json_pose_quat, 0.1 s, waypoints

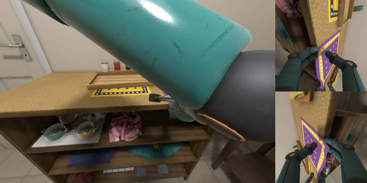R 467 -344 865, 76 29 -59, -55 -20 -81, 18, tips 0 -19 145, 12 16 147, -12 16 147. L 454 -128 866, 80 -16 -58, 57 -12 82, 19, tips 0 19 145, 12 -16 147, -12 -19 146. Base. Head 0 29. Camera 198 0 1043, 88 0 -48, 0 -100 0
{"right": {"position": [0.467, -0.344, 0.865], "rotation": [0.374, -0.732, 0.508, -0.257], "gripper": 0.018, "thumb": [0.000, -0.019, 0.145], "index": [0.012, 0.016, 0.147], "middle": [-0.012, 0.016, 0.147]}, "left": {"position": [0.454, -0.128, 0.866], "rotation": [0.355, 0.691, 0.559, 0.291], "gripper": 0.019, "thumb": [0.000, 0.019, 0.145], "index": [0.012, -0.016, 0.147], "middle": [-0.012, -0.019, 0.146]}, "base": [0.000, 0.000, 0.000], "head": [-0.002, 0.499]}

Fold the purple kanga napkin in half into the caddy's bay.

{"right": {"position": [0.467, -0.344, 0.863], "rotation": [0.372, -0.733, 0.510, -0.254], "gripper": 0.013, "thumb": [0.000, -0.016, 0.145], "index": [0.012, 0.013, 0.147], "middle": [-0.012, 0.012, 0.147]}, "left": {"position": [0.452, -0.128, 0.865], "rotation": [0.351, 0.692, 0.560, 0.290], "gripper": 0.014, "thumb": [0.000, 0.016, 0.145], "index": [0.012, -0.012, 0.147], "middle": [-0.012, -0.016, 0.146]}, "head": [-0.002, 0.497]}
